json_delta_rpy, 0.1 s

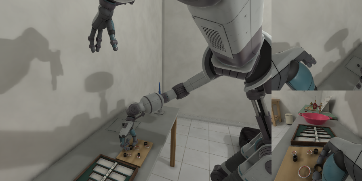R 531 310 16, -38 8 -92, 12 99 4, 12, tips 24 34 134, 26 79 136, 9 55 93. L 544 425 638, 0 0 -100, -100 0 0, 119, tips 21 14 152, 30 -130 154, 6 -130 154. Camera -7 860 622, 63 -73 -28, -77 -64 -5

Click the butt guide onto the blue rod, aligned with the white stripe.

{"right": {"grip": 0.07, "thumb": {"thumb_x": 0.9, "thumb_y": 3.4, "thumb_z": -1.8}, "index": {"index_x": 1.4, "index_y": -3.6, "index_z": -2.6}, "middle": {"middle_x": 0.1, "middle_y": -1.1, "middle_z": -3.5}}}
